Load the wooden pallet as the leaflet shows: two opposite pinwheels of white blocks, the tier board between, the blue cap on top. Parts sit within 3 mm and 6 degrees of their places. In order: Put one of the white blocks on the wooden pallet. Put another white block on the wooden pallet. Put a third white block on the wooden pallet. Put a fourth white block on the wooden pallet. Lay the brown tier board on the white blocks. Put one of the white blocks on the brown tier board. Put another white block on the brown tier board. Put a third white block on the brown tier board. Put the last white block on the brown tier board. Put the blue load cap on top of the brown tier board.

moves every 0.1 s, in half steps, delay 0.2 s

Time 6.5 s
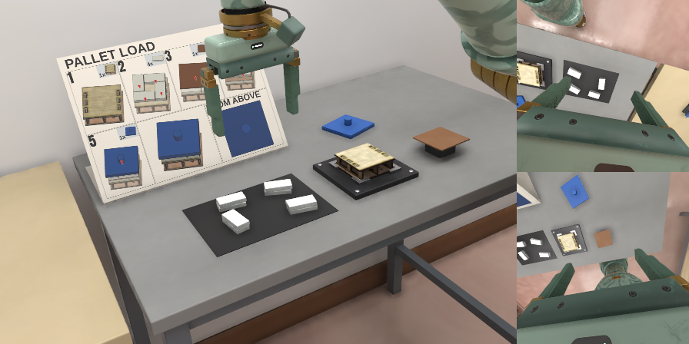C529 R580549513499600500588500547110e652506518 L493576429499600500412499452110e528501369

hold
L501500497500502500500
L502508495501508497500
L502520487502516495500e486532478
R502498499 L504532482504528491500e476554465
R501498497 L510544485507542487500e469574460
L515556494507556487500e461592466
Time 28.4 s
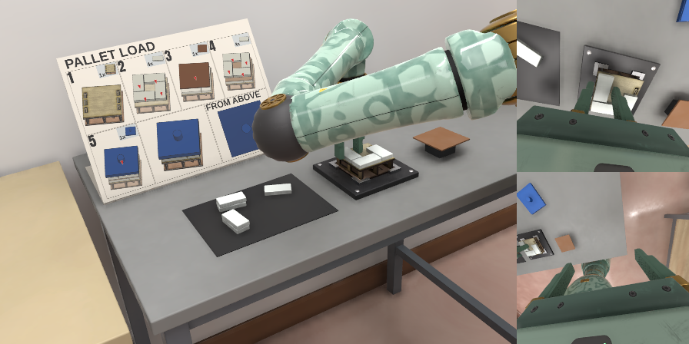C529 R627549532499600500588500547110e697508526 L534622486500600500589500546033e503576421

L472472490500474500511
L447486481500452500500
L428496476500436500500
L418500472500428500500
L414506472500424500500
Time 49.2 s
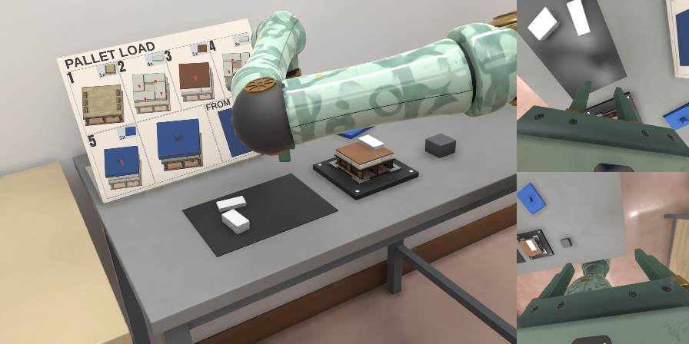C529 R627549532499600500588500547110e698508526 L500615474500600500515500599042e498563403

L409538463498446501500
L433528473501460502500
L462516484501476502500
L485508492501490502500
L495502498
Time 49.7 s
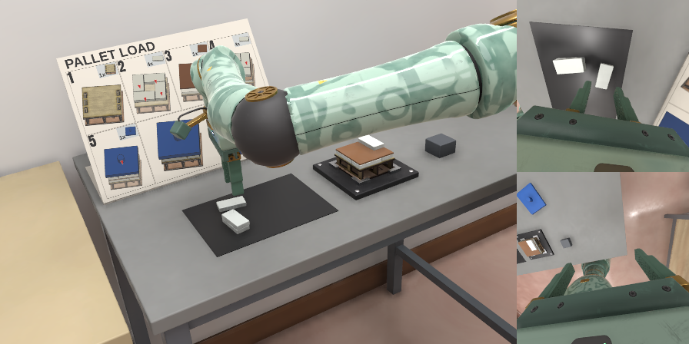C529 R627549532499600501588500547110e698508526 L476624464500600500467500594042e499563396

hold
hold
hold
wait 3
L502510499500504500500
L502522499500510500500
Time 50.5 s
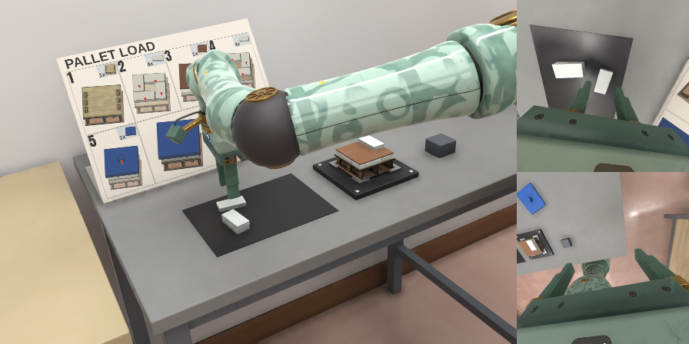C529 R627549532499600501588500547110e697508526 L475625464500600500465500594042e499564396

L500530500500508500500
L500534500500504500500
L502524499
L502510499500502500478
L500502500
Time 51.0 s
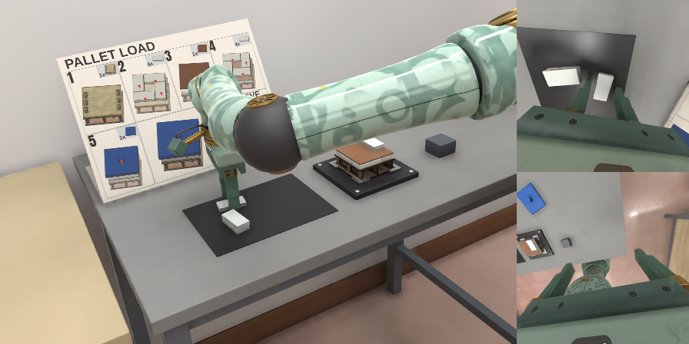C529 R627549532499600500588500547110e697508526 L475632464500600500470500595042e499566396

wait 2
L500498500500500500492
L500488500
L503474501
L511452503500498500500
L525436509
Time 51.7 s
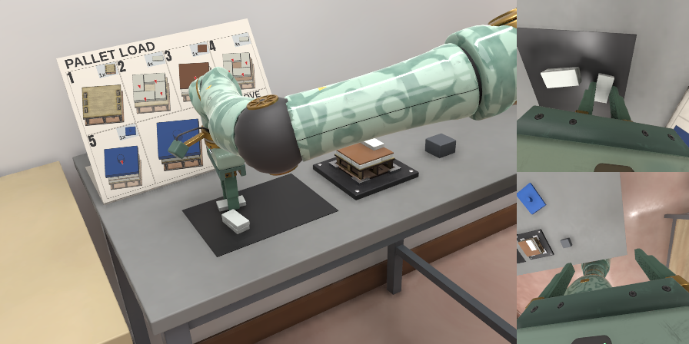C529 R627549532499600500588500547110e697508526 L475632464500600500471500596025e499566397

L553434521498496501500
L579440532498494501500
L595462541499492498500
L605484547499490498500
L608496548499490498500
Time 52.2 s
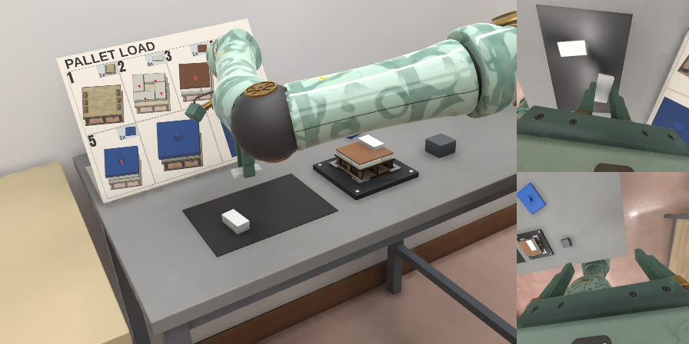C529 R627549532500600501588500547110e697508526 L486616469499600500467499595025e498562397

L609500545499492498500
L609502545500492500500
L607502546500492500500
L596502543502492499500
L581502536502492499500
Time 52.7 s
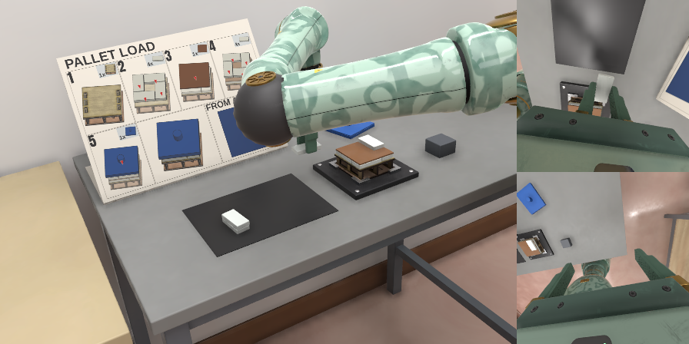C529 R627549532500600501588500547110e697508526 L516615482499600499459500591025e499564412

L555502522
L529500512499498498500
L511498503
hold
hold
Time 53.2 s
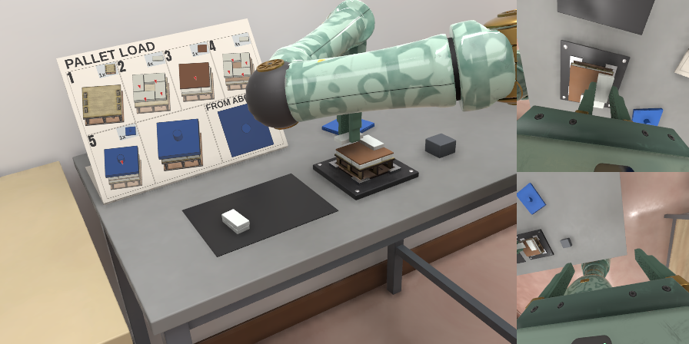C529 R627549532499600501588500547110e697508526 L535616490500600499454500589025e502565427

L501508502
L501516502503500501500
L503518501
L502518499
L502514499
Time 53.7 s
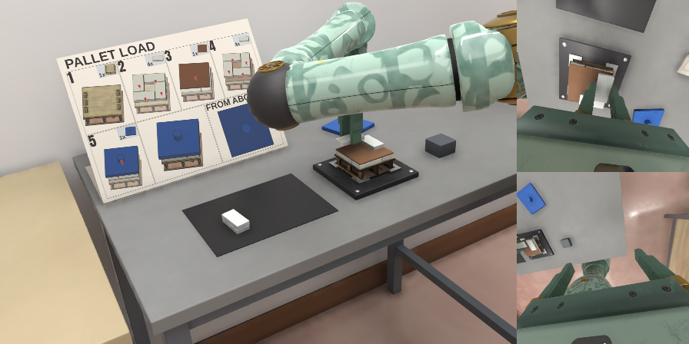C529 R627549532499600500588500547110e697508526 L535617491500600500454500589025e502566427

L501508502
hold
hold
hold
L501498497500500500510
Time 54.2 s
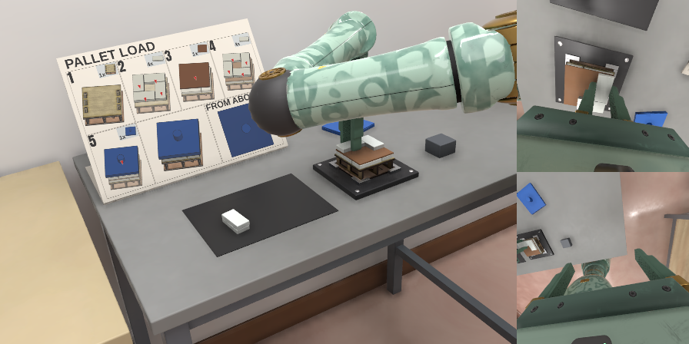C529 R627549532499600500588500547110e697508526 L535621491500600501454499589025e502568427

L501498497500500500508
hold
hold
L500494500
L500484500
L498474496500496500500
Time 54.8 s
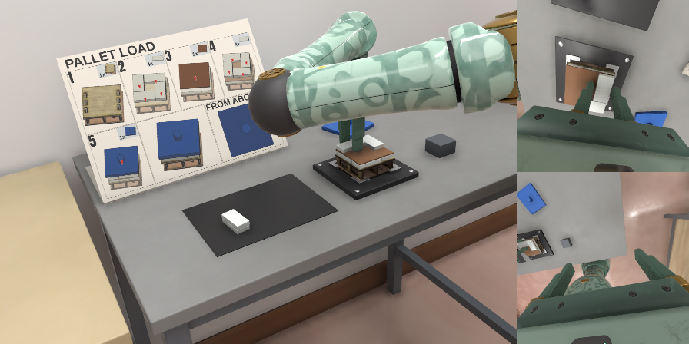C529 R627549532499600500588500547110e697508526 L535621491500600501454499589033e502568426

L492466493500492500500
L473472480500478500511
L449486461500458500500
L432496446499442498500
L421498438499432498500
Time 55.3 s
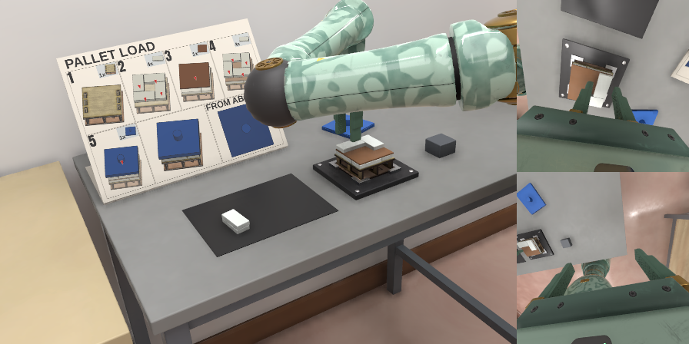C529 R627549532499600500588500547110e697508526 L532614489500600501446499584044e501563424

L415500437500426500500
L415500435500426500500
L415502435498426501500
L414508435498426501500
L414518435500426500500
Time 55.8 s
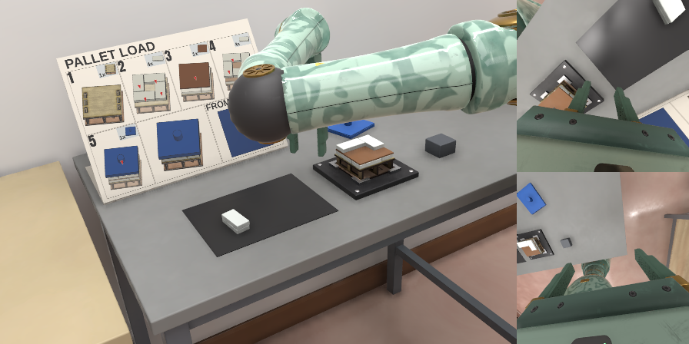C529 R627549532499600500588500547110e698508526 L511614472500600501406500534044e498559401

L414526435500426500500
L418528438500430500500
L425528445500438500500
L443522458500452500500
L468512474498472501500
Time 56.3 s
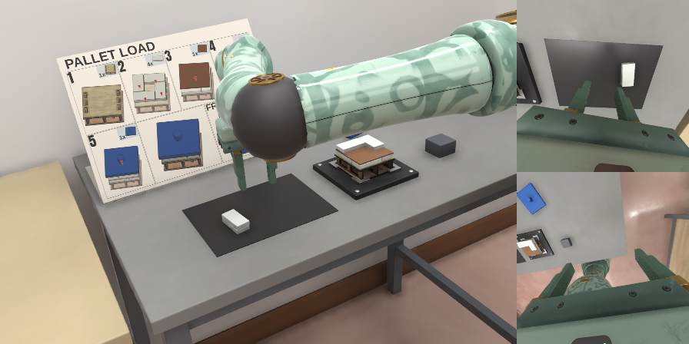C529 R627549532499600500588500547110e698508526 L487619454500600500407500464044e500556384

L486504487499488503500
L495502496501496502500
L500500500
hold
hold
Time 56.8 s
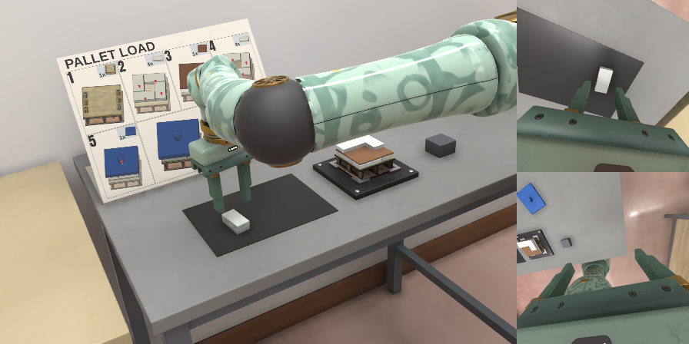C529 R627549532499600500588500547110e697508526 L478623448500600500419500442044e501555380

hold
L503508496
L503520496
L503530496
L501532497
L502522499
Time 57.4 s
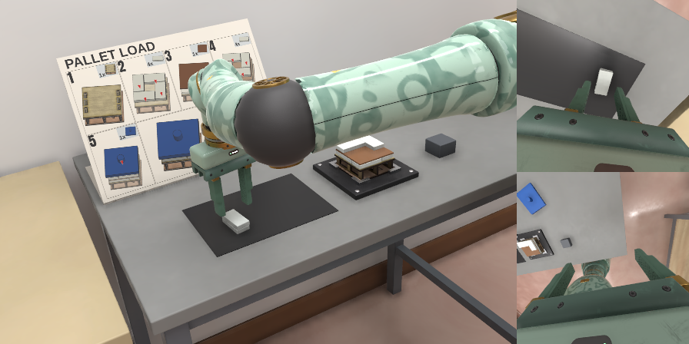C529 R627549532499600501588500547110e697508526 L478625447500600500419500442044e501556380

L500510500500500500476
hold
L502500499
hold
L500498500
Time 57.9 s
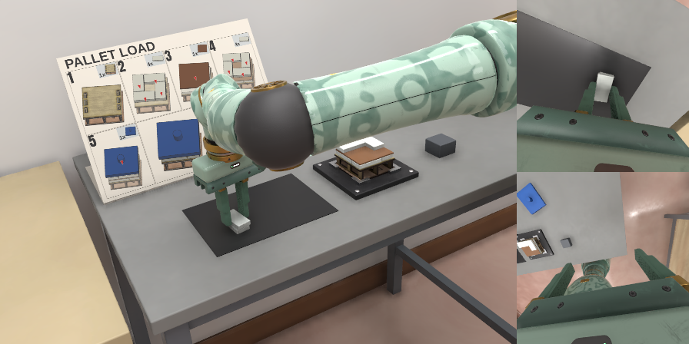C529 R627549532499600501588500547110e697508526 L478630447500600500419500442025e501557381

L499488498500500500492
L502474499
L512452505
L526436513
L554440528500504500500
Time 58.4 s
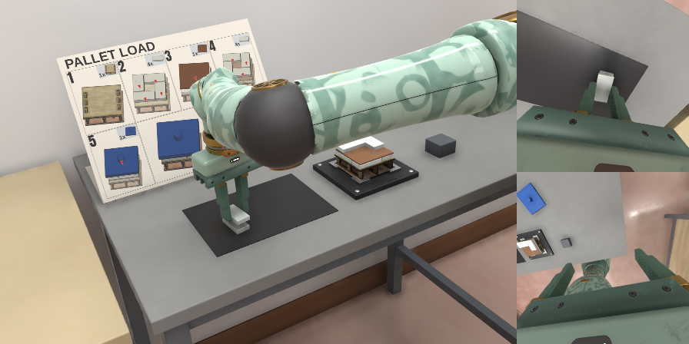C529 R627549532499600500588500547110e697508526 L479626447500600500419500442025e501556381

L580456543498506501500
L596476555497508499500
L602492558499508498500
L605498559502508499500
L606500556502508499500e490510569
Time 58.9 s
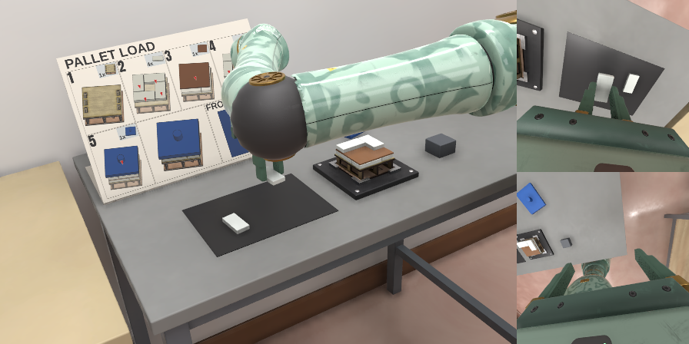C529 R627549532500600501588500547110e697508526 L498615458499600499416499446025e500556385

L606500556500506500500
L604502557500506500500
L597504552499508498500
L581502545501506497500
L555500529502504499500
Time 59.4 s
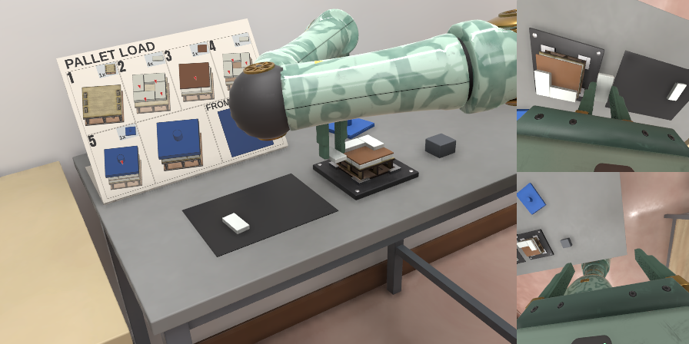C529 R627549532500600501588500547110e697508526 L527615474499600499413499451025e498559406

L528500514
L511500503
L503500501
hold
hold
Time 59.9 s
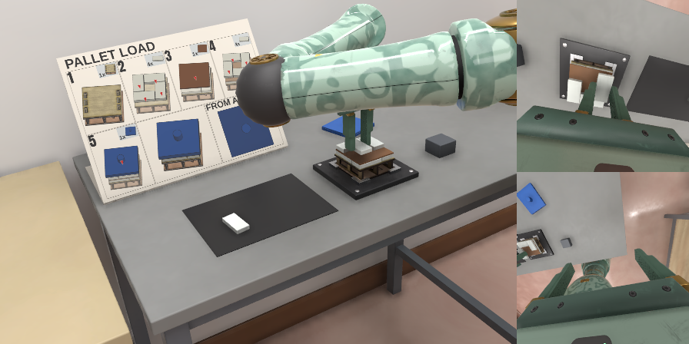C529 R627549532499600501588500547110e697508526 L537616480500600500411500454025e499561419

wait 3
L500506500500502500500
L500514500500504500500
L499516503
L499516503
L500512500
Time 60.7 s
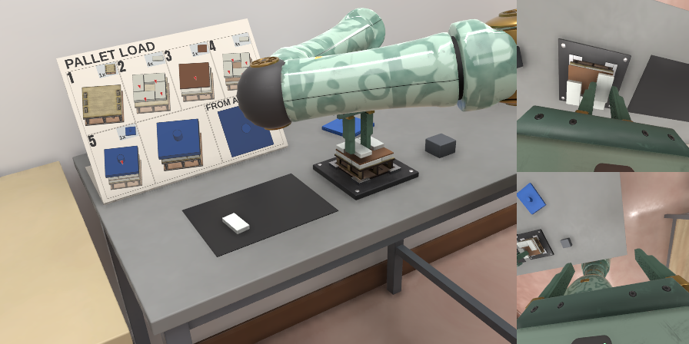C529 R627549532499600500588500547110e697508526 L537618480500600500411500455025e499562419

L500506500
L500502500
hold
hold
L500498500500500500510
L500498500500500500508
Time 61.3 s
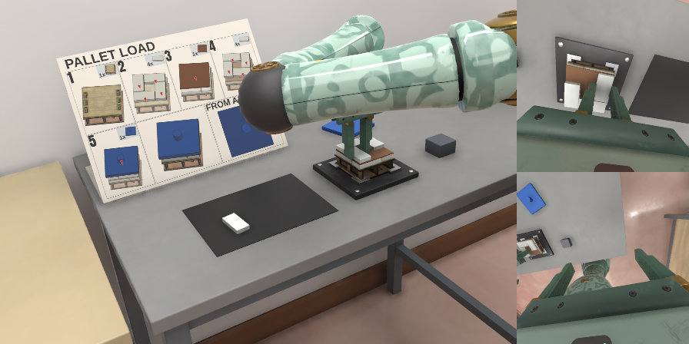C529 R627549532499600500588500547110e697508526 L537620481500600500411500455025e500563419

hold
hold
hold
L501490497
L499478498
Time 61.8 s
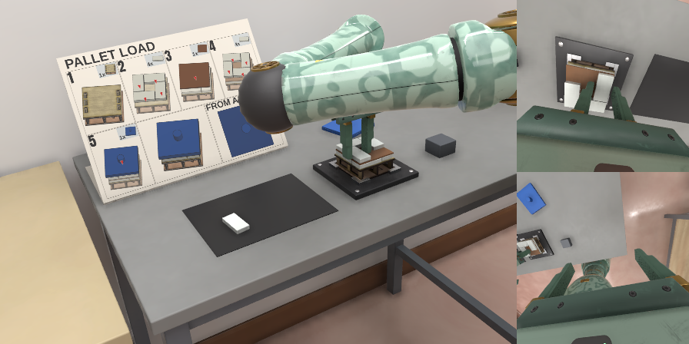C529 R627549532499600500588500547110e697508526 L537620481500600500411500455033e500563419

L493468495
L481466485500500500511
L454478470500496500500
L429492452500494500500
L411500441499492498500
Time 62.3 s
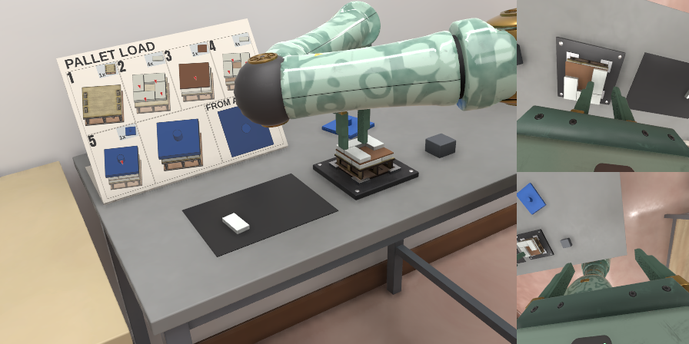C529 R627549532499600500588500547110e697508526 L533614479500600500411500455044e499560417

L401502435500492500500
L398502435500492500500
L400506434500492500500
L398520435498490501500
L401536435498490501500
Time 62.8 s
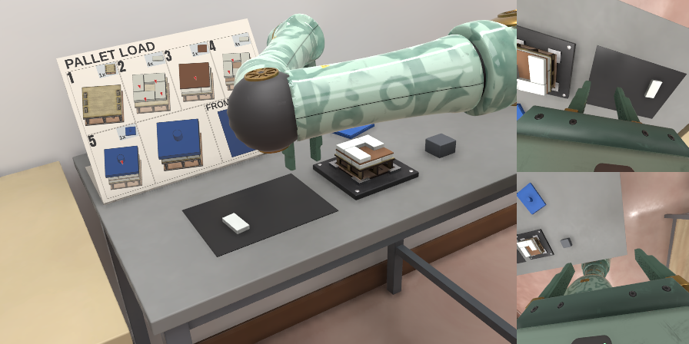C529 R627549532499600500588500547110e697508526 L507614462501600500414501448044e498557392

L408542441500492500500
L419540448501494502500
L447528465499496503500
L474516482
L490506494
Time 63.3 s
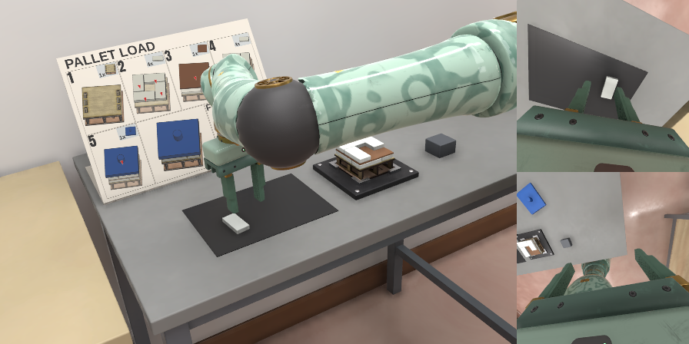C529 R627549532499600501588500547110e697508526 L482623445500600500418500442044e502555378

hold
hold
hold
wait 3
L500510500502502499500
L501522502502504499500
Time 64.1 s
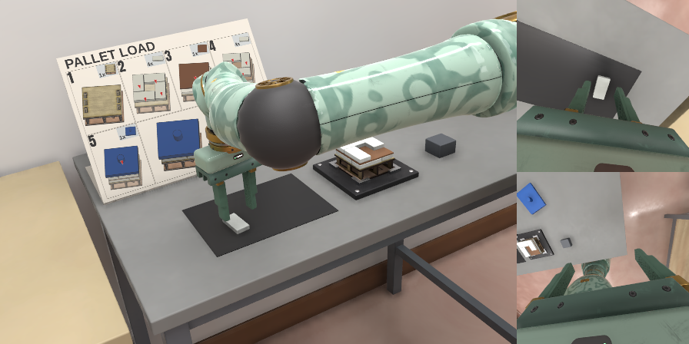C529 R627549532499600501588500547110e697508526 L480625444500600499418499442044e502555377

L501532502500504500500
L500534500
L500522500
L502510499500500500475
hold
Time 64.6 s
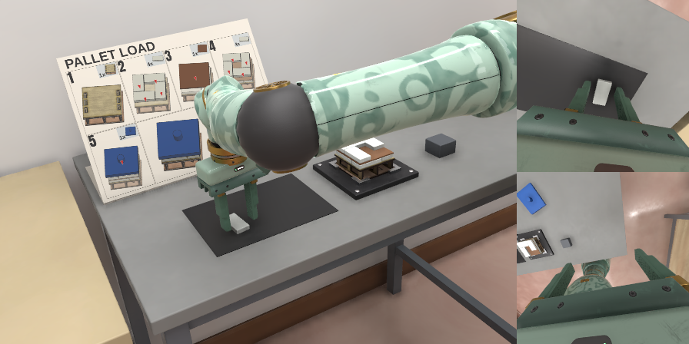C529 R627549532499600501588500547110e697508526 L480631444500600500417500444044e502556379

L500500500
hold
L500496500
L500488500500500500492
L502474499500502500500
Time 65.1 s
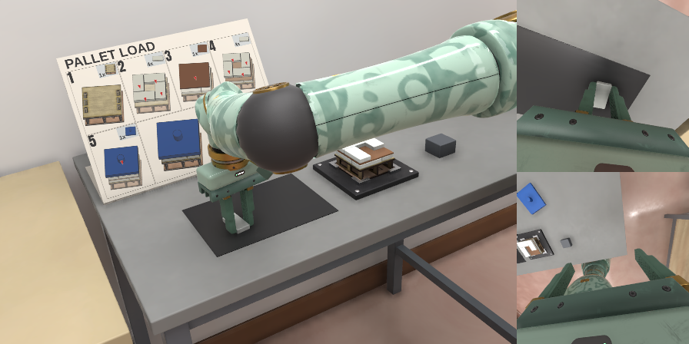C529 R627549532499600501588500547110e697508526 L480633444500600500417500444025e502556379

L511454503500508500500
L524436510500516500500
L547434524500534500500
L571442539500554500500
L588464548500566500500
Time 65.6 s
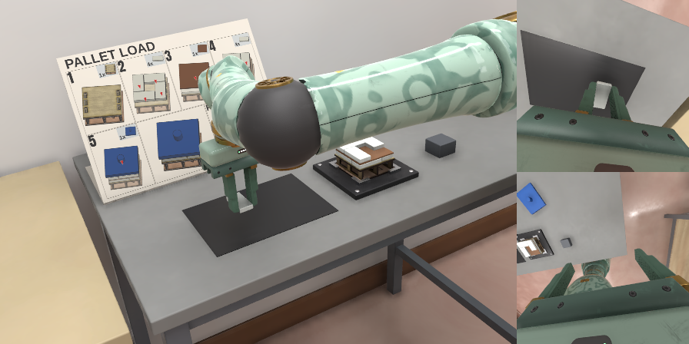C529 R627549532499600501588500547110e697508526 L484621446500600500412500453025e502554378

L595486553497570499500
L598496554499572498500e485512560
L599498553500574500500
L599498553500572500500
L598502551500572500500
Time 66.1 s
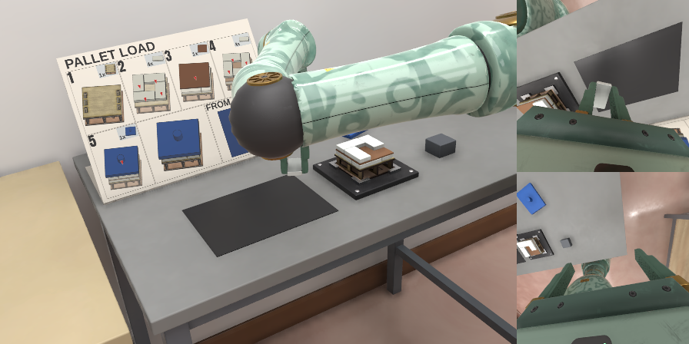C529 R627549532500600500588500547110e697508526 L509615461500600500401500515025e499556387

L597502552502572499500
L595502553501570497500
L588502548499564498500
L576502539500554500500
L550500525502536499500
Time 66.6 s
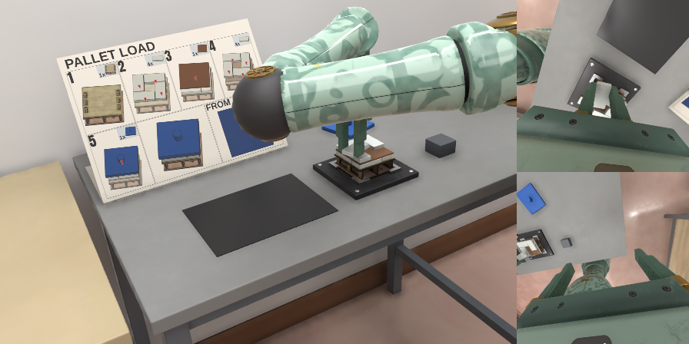C529 R627549532500600501588500547110e697508526 L536615475500600500434500575025e498562411

L525500512502518499500
L509500504
L503500501500502500500
hold
hold
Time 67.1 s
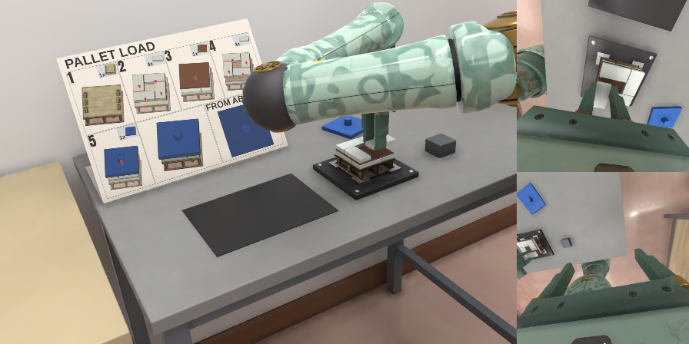C529 R627549532499600501588500547110e697508526 L545616480500600500454500589025e501565424

L499506498
L497514499
L496518500
L497516499
L497512499
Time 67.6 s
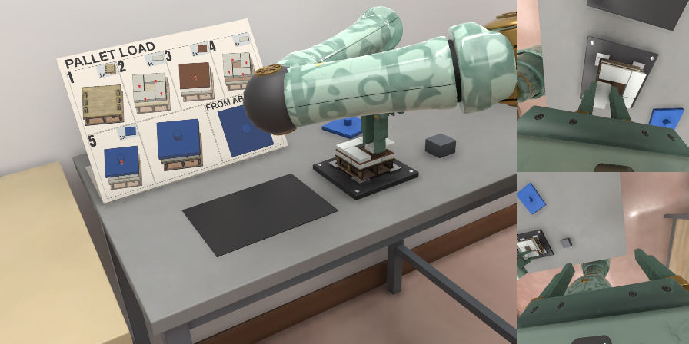C529 R627549532499600500588500547110e697508526 L545618481500600500454500589025e501566423

L498506501
L498502501
hold
hold
hold
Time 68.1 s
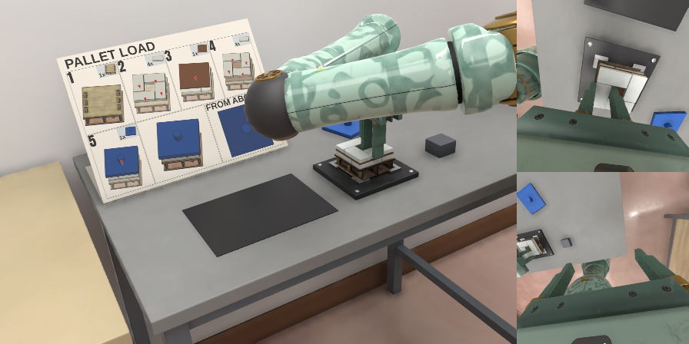C529 R627549532499600500588500547110e697508526 L544620481500600500454500589025e501568423

L502500499500500500510
L502500499500500500508
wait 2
L500494500
L499484498
L501474502
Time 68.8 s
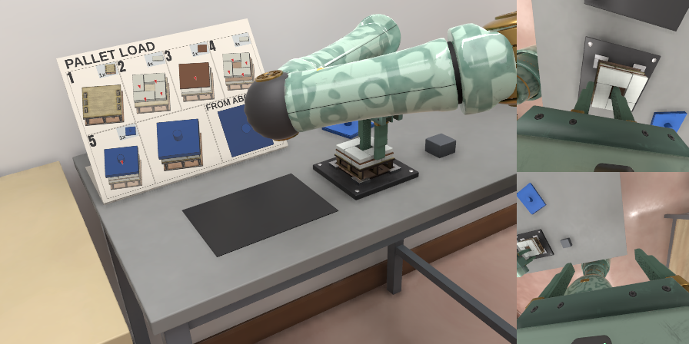C529 R627549532499600500588500547110e697508526 L544620481500600500454500589033e501568423

L500466509
L498470530500500500509
L497484561
L497494586
L497498604
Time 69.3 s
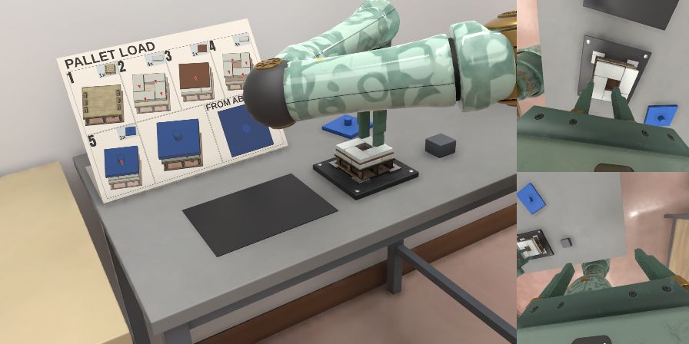C529 R627549532499600501588500547110e697508526 L544614484500600500454500589041e501564426

L496500614e544512585
L494502615e552514583
L494510615
L495522617
L496532609503500501500
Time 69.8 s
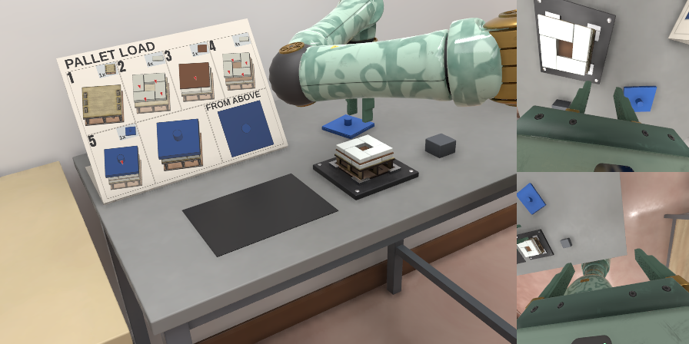C529 R627549532500600501588500547110e697508526 L542614512500600499454501589042e512565448

L496534598
L498530572
L500518541
L499508519
hold
